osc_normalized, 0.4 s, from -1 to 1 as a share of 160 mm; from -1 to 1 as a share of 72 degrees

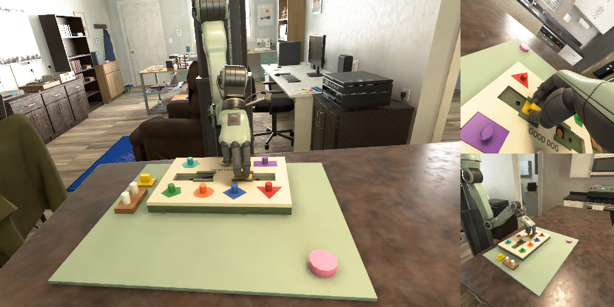R 544 137 67, 0 0 -100, 100 4 0, 12, tips 19 40 149, 31 72 150, 8 71 150, -13 51 68. Base. Camera 1224 211 426, -90 -14 -41, -12 99 -7

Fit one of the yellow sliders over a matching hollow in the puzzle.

[-0.003, -0.005, 0.014, 0.001, -0.001, -0.006, 0.72, 0.005, -0.017, 0.002, 0.001, 0.027, 0.001, 0.001, 0.021, 0.003, 0.000, 0.000, 0.000, 0.000, 0.000, 0.000]
